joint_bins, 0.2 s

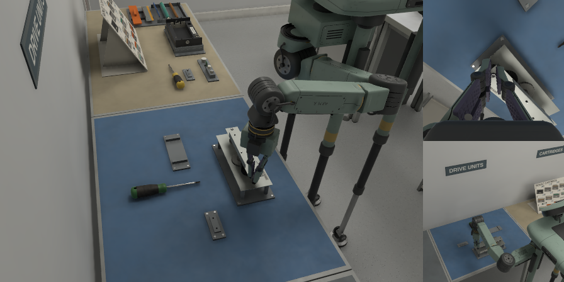R joints -108 101 77 108 76 99 131, 506 368 103, 0 0 -100, 73 -69 0, 8. Torso joints 590. Base. Camera 831 999 814, -23 -72 -66, -96 28 2

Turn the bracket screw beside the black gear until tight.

130 122 123 129 132 134 201 0 128 128 128 128
